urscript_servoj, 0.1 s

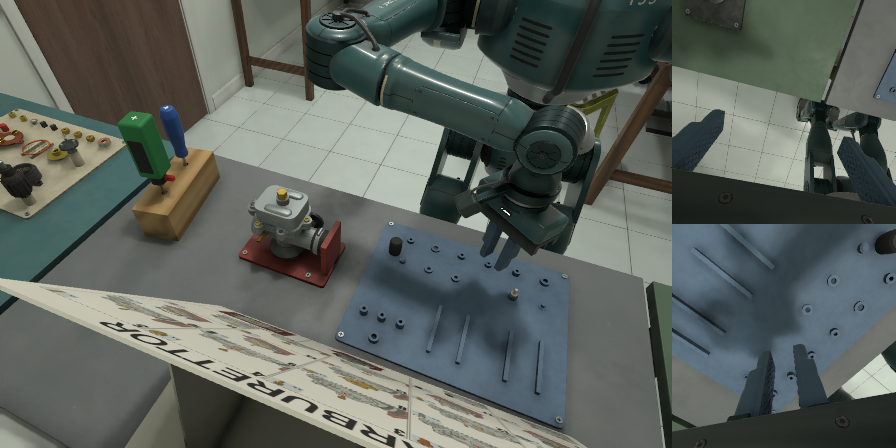R joints 90 20 -94 99 -90 86 -63, 423 -29 93, -1 0 -100, -62 -78 0, 20. L joints 140 77 -108 114 -66 114 -140, 331 366 307, 0 0 -100, 0 -100 0, 110. Torso joints 355. Base. Camera 861 -113 563, -63 -25 -73, -37 93 0
servoj([1.5684, 0.3567, -1.6388, 1.7348, -1.5785, 1.5058, -1.0952]) # right
rq_move(209) # right
servoj([2.4465, 1.3442, -1.8856, 1.9865, -1.1600, 1.9828, -2.4417]) # left
rq_move(0) # left
set_torso([0.355])
set_base([0.000, 0.000, 0.0000])

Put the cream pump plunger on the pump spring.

servoj([1.5398, 0.2387, -1.6500, 1.6612, -1.6106, 1.4805, -1.1527]) # right
servoj([2.4469, 1.3431, -1.8852, 1.9861, -1.1592, 1.9826, -2.4413]) # left
set_base([0.000, 0.000, 0.0001])
